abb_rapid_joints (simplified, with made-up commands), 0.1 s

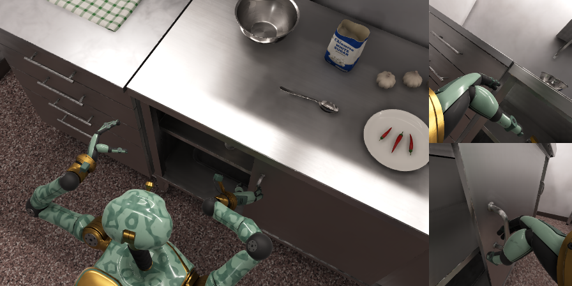R joints 137 26 57 123 70 89 2, 449 -141 629, 70 18 -69, 26 -96 1, 40, tips 13 15 104, 18 68 105, 4 68 106. L joints 147 103 97 141 80 67 -58, 330 255 815, 74 -67 -10, -67 -73 -8, 81, tips 13 10 103, 18 -89 104, 3 -89 105. Torso joints 238. Camera -155 -306 2114, 41 21 -89, 48 -88 2
T_ROB_R: MoveAbsJ [137.0,25.6,56.9,123.1,70.2,89.1,1.8], v10, fine, tool0;
T_ROB_R: g_MoveTo 40.4;
T_ROB_R: Set_thumb [12.8,14.9,104.3];
T_ROB_R: Set_index [17.7,67.9,105.0];
T_ROB_R: Set_middle [3.5,67.9,105.7];
T_ROB_L: MoveAbsJ [147.3,103.3,97.5,141.2,80.5,67.3,-58.3], v10, fine, tool0;
T_ROB_L: g_MoveTo 80.6;
T_ROB_L: Set_thumb [12.7,10.3,103.3];
T_ROB_L: Set_index [17.8,-89.0,104.3];
T_ROB_L: Set_middle [3.4,-89.5,105.3];
Set_torso [238.2];

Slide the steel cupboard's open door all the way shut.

T_ROB_R: MoveAbsJ [136.1,21.0,59.9,123.0,69.2,86.7,2.5], v200, fine, tool0;
T_ROB_R: g_MoveTo 39.7;
T_ROB_R: Set_thumb [13.0,13.2,104.4];
T_ROB_R: Set_index [17.8,65.9,105.1];
T_ROB_R: Set_middle [3.3,65.4,105.3];
T_ROB_L: MoveAbsJ [147.4,103.6,97.5,141.1,80.7,67.2,-58.6], v30, fine, tool0;
